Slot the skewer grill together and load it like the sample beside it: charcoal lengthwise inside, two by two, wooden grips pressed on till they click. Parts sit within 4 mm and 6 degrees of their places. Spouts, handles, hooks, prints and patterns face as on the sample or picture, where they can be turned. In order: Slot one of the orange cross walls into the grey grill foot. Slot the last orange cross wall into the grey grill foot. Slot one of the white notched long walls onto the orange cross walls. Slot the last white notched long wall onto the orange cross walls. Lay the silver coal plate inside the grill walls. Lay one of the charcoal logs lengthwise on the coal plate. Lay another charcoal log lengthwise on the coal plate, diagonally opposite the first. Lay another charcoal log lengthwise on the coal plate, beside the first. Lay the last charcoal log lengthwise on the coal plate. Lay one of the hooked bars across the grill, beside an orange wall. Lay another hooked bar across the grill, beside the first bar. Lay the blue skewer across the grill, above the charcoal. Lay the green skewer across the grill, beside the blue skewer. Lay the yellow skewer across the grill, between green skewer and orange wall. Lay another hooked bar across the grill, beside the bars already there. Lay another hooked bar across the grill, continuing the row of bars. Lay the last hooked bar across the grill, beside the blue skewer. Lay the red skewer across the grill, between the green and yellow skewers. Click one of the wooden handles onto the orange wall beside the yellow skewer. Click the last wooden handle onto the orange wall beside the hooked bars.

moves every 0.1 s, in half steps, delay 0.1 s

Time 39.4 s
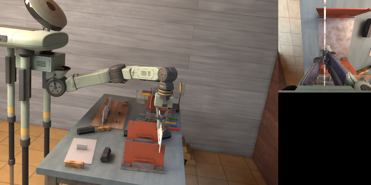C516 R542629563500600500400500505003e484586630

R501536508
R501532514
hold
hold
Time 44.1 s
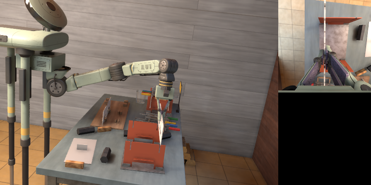C516 R542619563498599488400499504003e484583634

hold
R497508499497500499500
R497520499495500498500
R498528501
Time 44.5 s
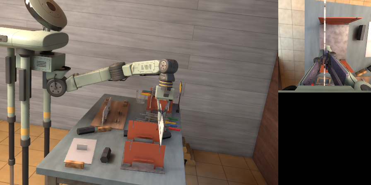C516 R542620563499599488400499504003e484584634

R501530502
R499532503
R500534506
R498532507
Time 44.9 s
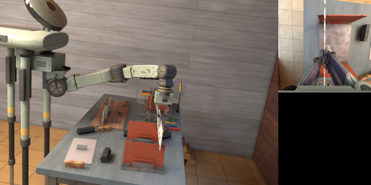C516 R542627563499599486400500504003e485587638

R500524504
R500520500
R500516500
R498510501
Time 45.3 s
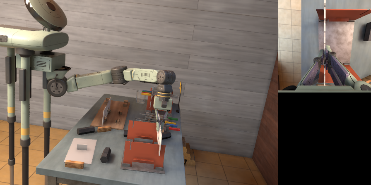C516 R542634564499599486400500504003e486590641

hold
hold
hold
hold
R500512496
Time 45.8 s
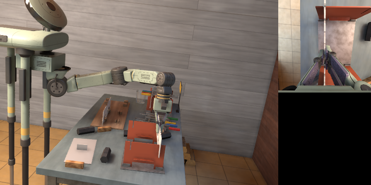C516 R542636564499599486400500504003e486591641

R500528494
R500534494
R499528498
R498514501
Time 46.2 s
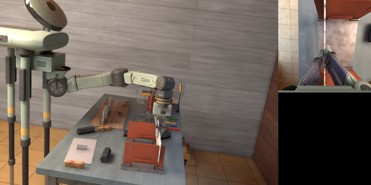C516 R542641562499599486400500504003e487593641

hold
R500496500
hold
R500500500500500500510
R500500500500500500509
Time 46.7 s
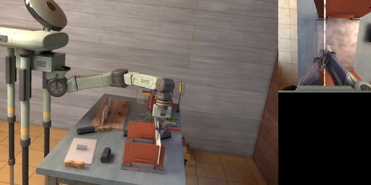C516 R542643562499599486400500504003e487594642

hold
R500500500
R500498500
R498486501
